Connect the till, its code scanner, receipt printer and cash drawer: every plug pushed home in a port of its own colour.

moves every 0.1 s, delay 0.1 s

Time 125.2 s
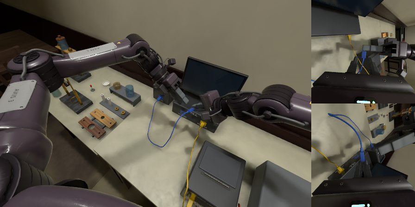C547 R545616350461571559461429559003e618545252 L533608349566566465539429441031e426555325

L512511490
L511509492501500499500
L509507493
L506506494500500500500
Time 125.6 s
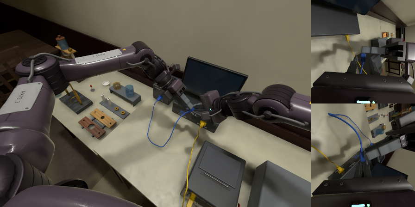C547 R545616350461571559461429559003e618545252 L538612346567566465538429441031e428558326

L505504496
L503503497
L502502497
hold
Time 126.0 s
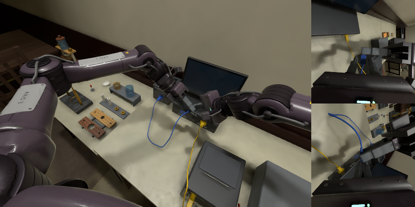C547 R545616350461571559461429559003e618545252 L540615344567566465538429441031e430559326

hold
L500499499500500500468
hold
hold
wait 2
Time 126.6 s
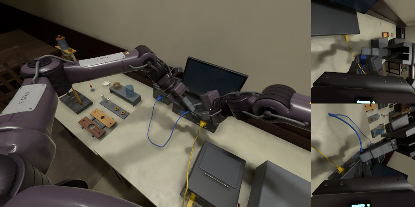C547 R545616350461571559461429559003e618545252 L540615344567566465538429441019e430559326

hold
hold
hold
hold
R500499499500500500514
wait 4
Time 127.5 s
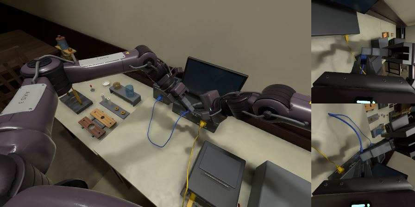C547 R545616350461571559461429559013e618545252 L540615344567566465538429441015e430559326

hold
R500499498
R501497496
R503493494
R507487488
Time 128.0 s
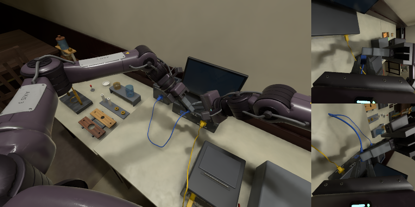C547 R545615349461571559461429559017e619545252 L540615344567566465538429441015e430559326

R511480483 L500500499501500500500
R514477478499500499500e509486479 L499501501503499501500
R516478474497500497505 L498503504505498502500
R515484473494500494500 L496507509508496504500
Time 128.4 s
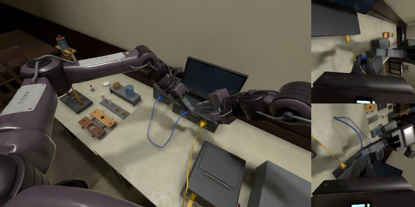C547 R549607343462571559460430559017e622541244 L540615345567567466539431440015e429559326

R514491474491500492508 L495510514512494506500
R513497475489500490500 L494512518513493508500e503492501
R513499475488500488505 L493513519512493509500
R513499475488501488500 L492513518510493511500
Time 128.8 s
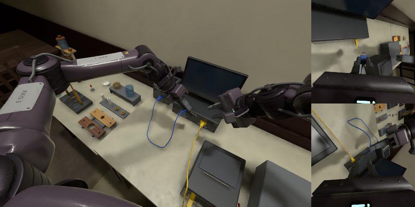C547 R556603331470582550453442567025e623534239 L538620351562576483550445433015e429557326

R513499475488501489500 L492513517510492512500
R513499475487501490500 L492513518510492512500
R512499476486501492500 L492512518511493512500
R511499477486501493500e488485510 L492512518511493512500
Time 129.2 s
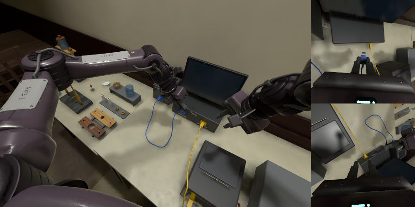C547 R562602321486593534446464576029e620527241 L535626360549587502565465433015e433554327

R511499476485501493500e487484510 L492512517510493512500
R510498476485500494500e485483510 L491511517510493511500
R509497478486500495500e484482508 L492510516510493511500
R507498483489500496500e486485507 L493507512507495509500
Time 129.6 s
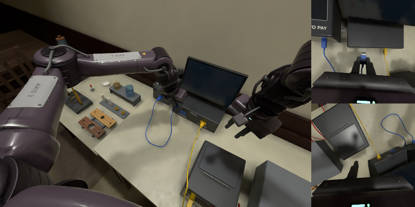C547 R567602311496599512444488582029e614520244 L531632368531593521577488437015e441553329

R505498489493500497500e490490506 L496503506504497505500
Re494495504 L498501503502498502500
R500500497499500500500 L499500500501500501500
hold
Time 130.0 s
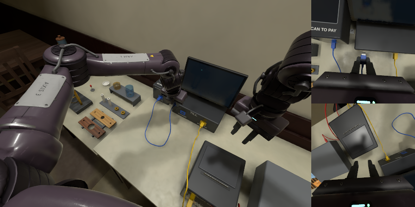C547 R569602306500600501444499583029e610515245 L529634372521593529581500441015e446552330

hold
hold
R499499499
R499499500
hold
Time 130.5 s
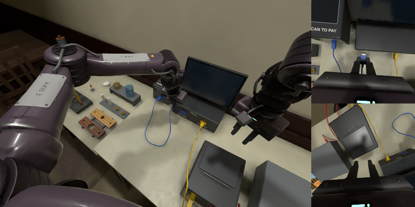C547 R569602306500600500444500583029e611515245 L529634372521593529580500440015e446552330

R499500500
hold
hold
hold
L501505497
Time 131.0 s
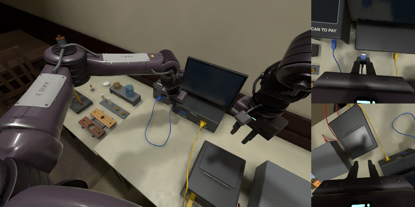C547 R569602306500600500444500583029e610515245 L529634372521593529580500440015e446552330

L504512494
L506520492500499500500
L508526490
L509529489e515514500
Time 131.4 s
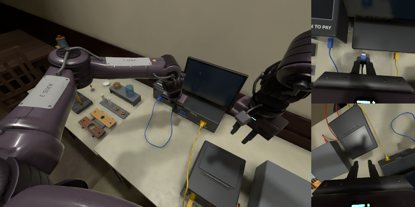C547 R569602306500600500444500583029e610515245 L531638371521593529580500441015e448555330

L509529490e514511500
L508523493e513513499
L507516496500499500500e511512499
L505508500e510507499
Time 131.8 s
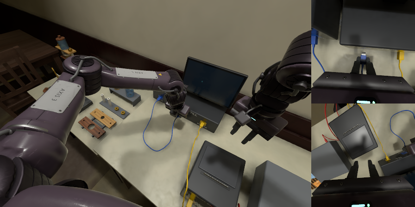C547 R569602306500600500444500583029e610515246 L534651367521593529581501441015e452561330

L502503502e508501500
Le504500500
L500498500
hold
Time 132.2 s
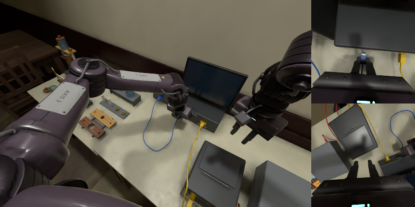C547 R569602306500600500444500583029e610515245 L537654367520593529581500442015e455562330

hold
L500499499
L501499500500501499500
L501499501
L501499502
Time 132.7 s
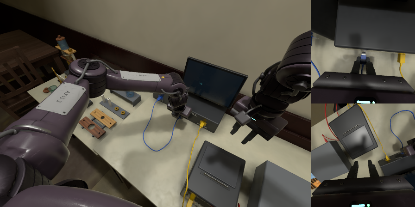C547 R569602306500600500444500583029e610515246 L537654368521593529581500441015e455562330

L503499503
L503499503
L503498504500500500500
L504498505
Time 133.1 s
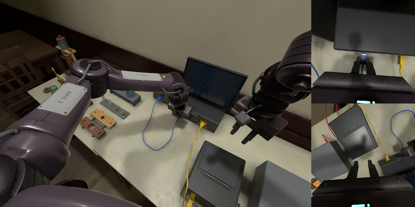C547 R569602306500600500444500583029e610515246 L538655369521594529581500441015e456562330

L504498505
hold
hold
L506498507
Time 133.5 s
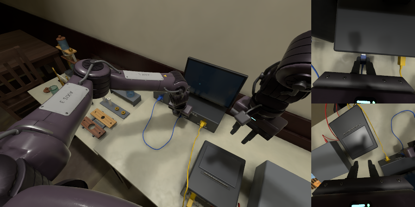C547 R569602306500600500444500583029e611515246 L539655370520594528581500441015e458562330

L509499511
L510499513
L510499513
hold
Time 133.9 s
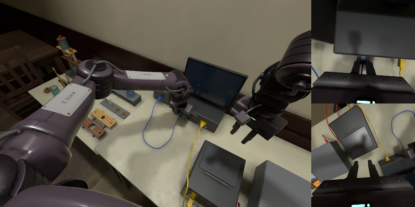C547 R570602307500600500444500583029e611515247 L540655372520594527581500441015e461563330

L509499512
L505499507
L502499502
L502499501
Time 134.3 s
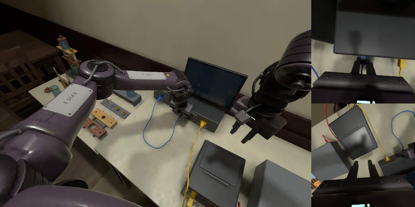C547 R570602308500600500444500583029e611516248 L540655372519594527581500441015e462563331

hold
hold
R500499498
L502498501
